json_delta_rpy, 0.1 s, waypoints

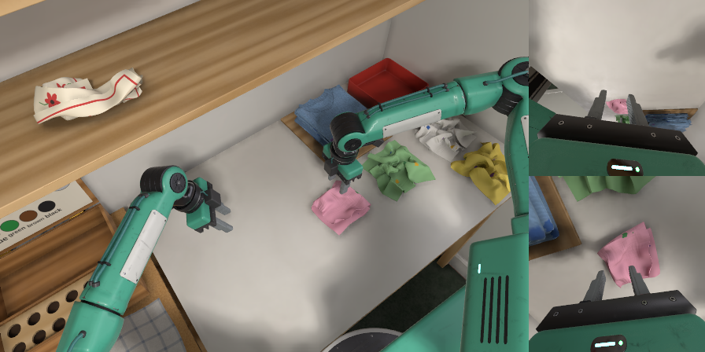R 541 -153 84, 0 2 -100, -100 6 0, 44. L 574 174 161, -18 -43 -88, 92 -38 0, 38. Base. Camera 134 279 938, 52 -26 -81, -53 -84 -7

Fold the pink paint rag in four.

{"right": {"position": {"x": 2.7, "y": 2.5, "z": -4.1}, "rotation": {"roll": -0.6, "pitch": 0.3, "yaw": 5.8}}, "left": {"position": {"x": -0.1, "y": -0.3, "z": 0.2}, "rotation": {"roll": 0.1, "pitch": -0.3, "yaw": -0.3}}, "base": {"forward": 0.1, "left": 0.1, "turn_left": 0.0}}
